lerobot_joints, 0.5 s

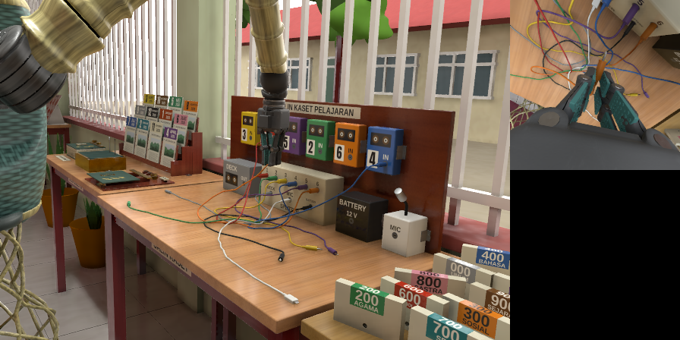R joints 139 25 13 104 -40 -43 22, 737 -301 207, 1 2 -100, 4 -100 -2, 10. Torso joints 689. Base. Camera -325 -1123 425, 76 63 -18, 64 -76 3
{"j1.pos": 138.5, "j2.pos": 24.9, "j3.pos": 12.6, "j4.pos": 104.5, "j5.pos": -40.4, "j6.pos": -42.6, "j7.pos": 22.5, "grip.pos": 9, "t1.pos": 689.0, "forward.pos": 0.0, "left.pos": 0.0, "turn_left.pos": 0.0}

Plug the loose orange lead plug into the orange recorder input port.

{"j1.pos": 140.2, "j2.pos": 30.9, "j3.pos": 7.6, "j4.pos": 96.5, "j5.pos": -38.9, "j6.pos": -48.8, "j7.pos": 21.4, "grip.pos": 0, "t1.pos": 690.1, "forward.pos": 0.0, "left.pos": 0.0, "turn_left.pos": 0.0}
